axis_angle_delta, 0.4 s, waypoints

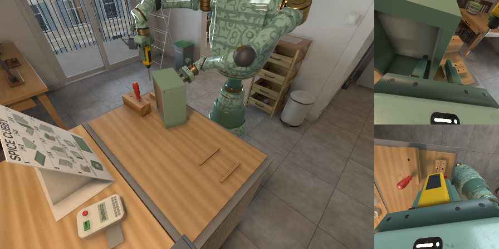R 448 -354 289, 1 -1 -100, -98 -20 0, 42. L 414 -193 163, 80 -43 -42, -47 -88 0, 44. Base. Camera 1082 458 704, -56 -46 -68, -63 77 -1

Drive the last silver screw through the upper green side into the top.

right position: 3.3 3.3 9.4; rotation: -0.31 -0.24 -0.92 5.0; gripper: 3.2
left position: 3.4 -1.8 -2.0; rotation: -0.21 0.70 -0.68 0.8
base: 0.0 0.0 0.0
